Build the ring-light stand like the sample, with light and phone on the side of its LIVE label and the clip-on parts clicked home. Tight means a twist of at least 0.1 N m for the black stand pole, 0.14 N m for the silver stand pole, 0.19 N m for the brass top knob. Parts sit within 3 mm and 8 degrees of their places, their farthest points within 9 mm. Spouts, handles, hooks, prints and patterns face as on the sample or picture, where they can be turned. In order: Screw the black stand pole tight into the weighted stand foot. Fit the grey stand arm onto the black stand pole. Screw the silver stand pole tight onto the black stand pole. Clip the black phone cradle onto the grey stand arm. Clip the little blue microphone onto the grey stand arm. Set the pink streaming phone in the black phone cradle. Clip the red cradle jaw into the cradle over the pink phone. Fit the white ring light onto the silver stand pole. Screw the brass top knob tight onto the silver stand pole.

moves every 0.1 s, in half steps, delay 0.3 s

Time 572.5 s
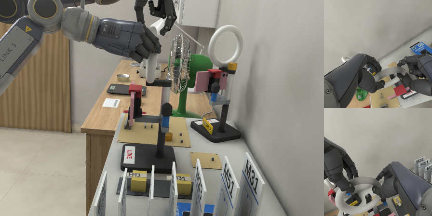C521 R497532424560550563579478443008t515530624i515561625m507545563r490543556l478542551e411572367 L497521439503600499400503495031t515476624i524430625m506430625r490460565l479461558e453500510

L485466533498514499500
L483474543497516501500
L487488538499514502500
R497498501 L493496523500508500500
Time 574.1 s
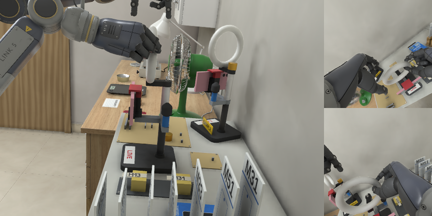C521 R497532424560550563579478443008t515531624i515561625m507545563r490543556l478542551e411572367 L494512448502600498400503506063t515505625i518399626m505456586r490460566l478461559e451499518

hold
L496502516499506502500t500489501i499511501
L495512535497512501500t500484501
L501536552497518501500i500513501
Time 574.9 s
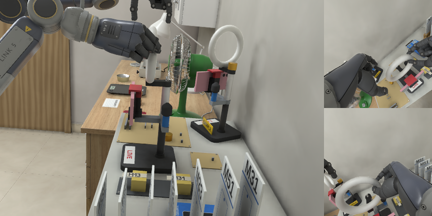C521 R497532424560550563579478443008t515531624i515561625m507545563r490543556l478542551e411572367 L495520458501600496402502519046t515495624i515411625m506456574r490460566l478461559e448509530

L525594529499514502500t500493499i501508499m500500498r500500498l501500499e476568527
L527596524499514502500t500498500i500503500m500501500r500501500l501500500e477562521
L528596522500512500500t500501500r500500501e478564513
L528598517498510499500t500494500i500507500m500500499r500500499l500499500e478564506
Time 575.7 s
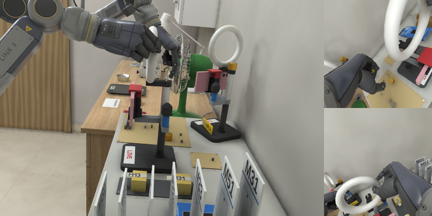C521 R497532424560550563579478443008t515531624i515561625m507545563r490543556l478542551e411572367 L508562472498600494408500540023t515480624i515428625m506456573r490460565l479461559e437540541

L519600506500508500500e489546485
L516598502498508499500e490544483
L513592501498506499500e490540483
L506570500500504500500
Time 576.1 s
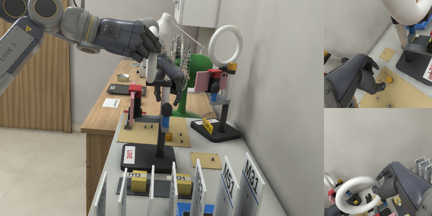C521 R497532424560550563579478443008t515531624i515561625m507545563r490543556l478542551e411572367 L513585474496600494411499546027t515483624i515424625m506457575r490460566l479461560e434551539

L500544500
L498520499
hold
hold
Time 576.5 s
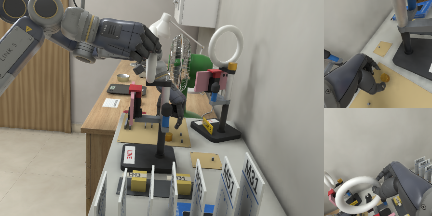C521 R497532424560550563579478443008t515531624i515561625m507545563r490543556l478542551e411572367 L515601474496600494413499550027t515483624i515424625m506457575r490460566l479461560e432558536

hold
L499510497501502498500
L501524498
L501530498
L498528499
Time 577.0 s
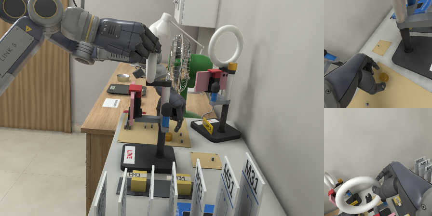C521 R497532424560550563579478443008t515531624i515561625m507545563r490543556l478542551e411572367 L515602474496600494413500550027t515483624i515424625m506457575r490460566l479461560e431558536

L498520499
L498512499
hold
hold
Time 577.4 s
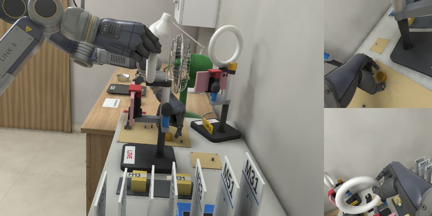C521 R497532424560550563579478443008t515531624i515561625m507545563r490543556l478542551e411572367 L516609474497600494414500550027t515483624i515424625m506457575r490460566l479461560e430561534

Lt500495500i500504500
Li500505500
Lt500495500
Lt500496500i500504500
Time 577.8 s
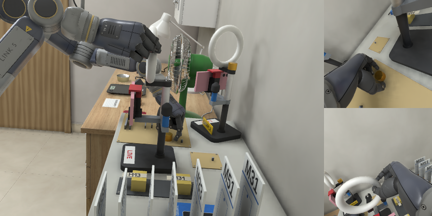C521 R497532424560550563579478443008t515531624i515561625m507545563r490543556l478542551e411572367 L516610474497600494414500550027t515482624i515424625m506457575r490460566l479461560e430561534

Lt500496500i500504500
Lt500496500i500504500
Lt500496500i500505500
Lt500496500i500504500
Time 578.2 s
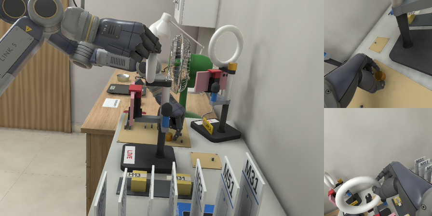C521 R497532424560550563579478443008t515531624i515561625m507545563r490543556l478542551e411572367 L516610474497600494414500550018t515476624i515429625m506457574r490460566l479461560e430561534

Lt500499500i500501500
Lt500494498i500506498m500500499r500500499l500500499
Lt501488497i501512497m500500497r500500497l500500497
Lt501485496i502515496l501500497
Lm500500497r500500497
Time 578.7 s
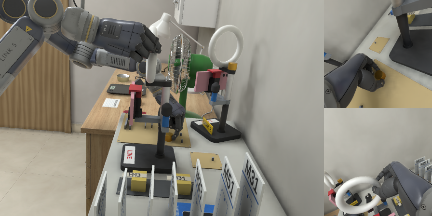C521 R497532424560550563579478443008t515531624i515561625m507545563r490543556l478542551e411572367 L516610474497600494414500550014t515474625i515432626m506457574r490460566l479461560e430561534

Lt501485496i502515496m500500497r500500497l501499497
Lm500500497r500500497
Lm500500497r500500497l500500498
Lm500500497r500500497l500500498
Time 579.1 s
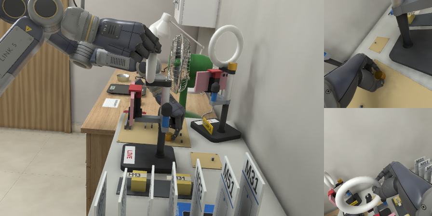C521 R497532424560550563579478443008t515531624i515561625m507545563r490543556l478542551e411572367 L516610474497600494414500550011t515472624i516434625m506457571r490460563l479461557e430561534

L496496499
L496486499m500500497r500499497l500499498
Rt503512497 L498472499500502500500
L499452497500504500500e514474508
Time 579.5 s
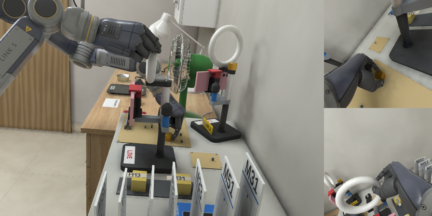C521 R497532424560550563579478443008t515531624i515561625m507545563r490543556l478542551e411572367 L516610474497600494414500550012t515472624i515434625m506457567r490460559l479460554e430561534

L498434495500506500500m500499498r499499499l500499499e517466511
L496414490500508500500e522460509
L494402483500512500500e526454504
L491398473500516500500m500499499r500498499l500499499e531450497
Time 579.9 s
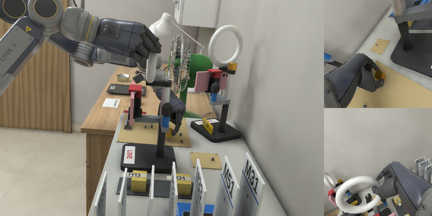C521 R497532424560550563579478443008t516530624i515561625m507545563r490543556l478542551e411572367 L516602474497600494415500552012t515472624i515434625m506457564r490459557l479460552e432557536

L491400464500520500500e534452490
L489404457500522500500e536450484
L489406452500522500500
L486410447500524500500
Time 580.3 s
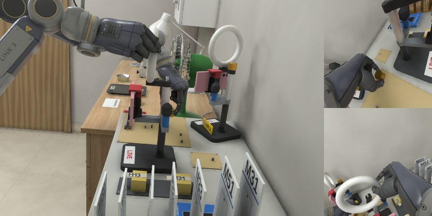C521 R497532424560550563579478443008t516530624i515561625m507545563r490543556l478542551e411572367 L514581469496600494420500561012t515472624i515434625m506455563r490457556l478458551e438546536

L487414441500528500500
L485416436500530500500
L483420433500530500500e538446448
Rt501513496 L483434433500532500500e531452448
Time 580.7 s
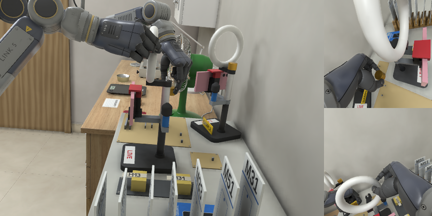C521 R497532424560550563579478443008t516530624i515561625m507545563r490543556l478542551e411572367 L512561458495600495433500574012t515472624i515434625m506455562r490457556l478458550e447536530

L485448440500532500500
L490472460500524500500
L495494481500516500500
L496504494
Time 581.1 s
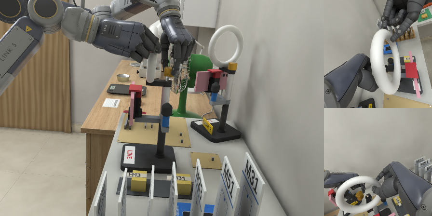C521 R497533424560550563579478443008t516530624i515561625m507545563r490543556l478542551e411572367 L509546444494600497453500588012t515472624i515434625m506455562r490457556l478458550e453526519

hold
hold
hold
hold
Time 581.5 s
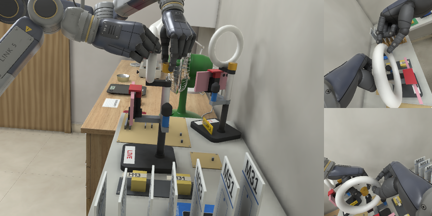C521 R497532424560550563579478443008t516530624i515561625m507545563r490543556l478542551e411572367 L508544440494600498462500592012t515472624i515434625m506455562r490457556l478458550e455525516

L497500501
L497504501
L498508499
L498508499
L498508499
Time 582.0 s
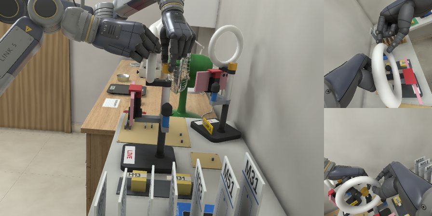C521 R497532424560550563579478443008t516530624i515561625m507545563r490543556l478542551e411572367 L508544440494600498462500592012t515472624i515434625m506455562r490457556l478458550e454526516

L497508501
L497508501
L498508499
L498506499
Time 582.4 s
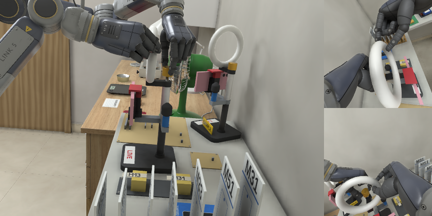C521 R497532424560550563579478443008t516530624i515561625m507545563r490543556l478542551e411572367 L508547440494600498462500592012t515472624i515434625m506455562r490457556l478458550e454527516

L496504499
hold
hold
hold
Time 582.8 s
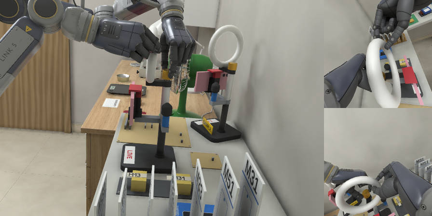C521 R497532424560550563579478443008t516530624i515561625m507545563r490543556l478542551e411572367 L508548440494600498462500592012t515472624i515434625m506455562r490457556l478458550e454528516

hold
Lm500500501
Lt500499499i500501499m500500502r500501501l500500501
Lt500505500i500495500r500501502l500501502
Lm500500503r500501503
Ll501501502
Lr500500502
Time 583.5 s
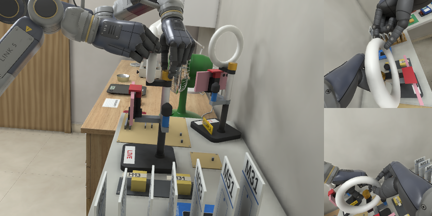C521 R497532424560550563579478443008t516530624i515561625m507545563r490543556l478542551e411572367 L508549440494600497462500592015t515474624i515433625m506455564r490458557l478458551e454528516

Lm500500502l501500501
Lt500496500i500504500r500500501l500500501
Lt501488498i501512498r500500501l500500501
Lt501481496i502519496r500500501
Rt501512497 Lt498481495i503519495m500500501
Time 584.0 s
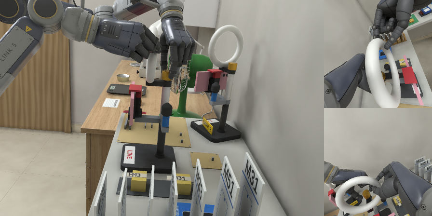C521 R497532424560550563579478443008t516530624i515561625m507545563r490543556l478542551e411572367 L508548440494600498462500592019t515476624i515430625m506455567r490458560l478459554e454528516

Lr500500501l500500501
Lt498481495i504518494
L497498501t499481495i504518494
Lt499480495i503519494
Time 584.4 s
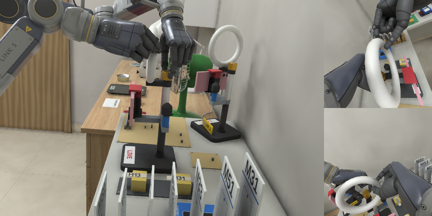C521 R497532424560550563579478443008t515530624i515561625m507545563r490543556l478542551e411572367 L508549440494600498462500592012t512473624i516435625m506455568r490458561l478459555e454528516

Lt500479496i502519494m500500501
Lt502479496i501520494
Lt503478496
Li498520493
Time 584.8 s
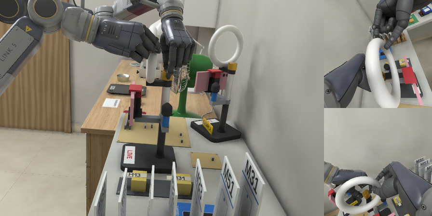C521 R497532424560550563579478443008t515530624i515561625m507545563r490543556l478542551e411572367 L508549440494600497462500592010t506470624i522436626m506455568r490458561l478459555e454528516

Lt497497500i504504499
Lt497500500i505501499
Lt496502500i504499499
Lt498503500i501497500
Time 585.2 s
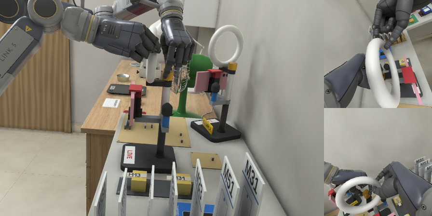C521 R497532424560550563579478443008t515530624i515561625m507545563r490543556l478542551e411572367 L508549440494600498462500592004t500466624i528439626m506455569r490458561l478459555e454528516

Lt504506500i495494500
Lt512508500i489492500
Lt516507500i486494500
Lt512503500i489498500
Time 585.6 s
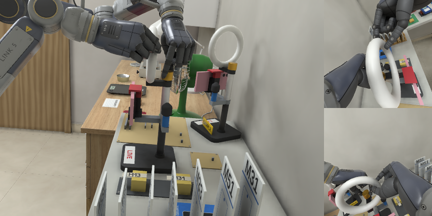C521 R497532424560550563579478443008t515530624i515561625m507545563r490543556l478542551e411572367 L509548440494600498462500592009t498470624i530436625m506455569r490458561l478459555e454528516

Lt507494499i495507499
Lt503484497i500516497
Lt502480495i502519495
Lt498482495i503519495
